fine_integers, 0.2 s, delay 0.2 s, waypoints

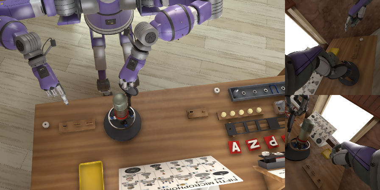R 468 -251 242, 20 7 -98, 92 33 21, 0, tips 33 78 95, 29 109 121, 5 40 64, -10 38 59. L 480 30 274, 1 0 -100, -76 65 -1, 3, tips 15 -38 124, 23 -56 125, 6 -55 125, -10 -42 56. Base. Camera 988 -22 1147, -45 10 -89, 17 99 3
46797,-25066,24230,17364,24527,2556,0,3307,7777,9455,2867,10941,12124,522,4046,6412,-1037,3765,5925,47992,2995,27426,-13112,28401,-32,285,1489,-3790,12435,2345,-5610,12489,607,-5540,12522,-1013,-4210,5593,0,0,0

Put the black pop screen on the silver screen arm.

46846,-25075,24247,17346,24520,2597,0,3324,7784,9477,2871,10993,12144,519,4013,6410,-1040,3709,6001,48126,3139,27440,-13116,28400,-32,0,1724,-5568,11720,2189,-4780,12172,561,-4782,12189,-1009,-4172,5664,69,-3,-1
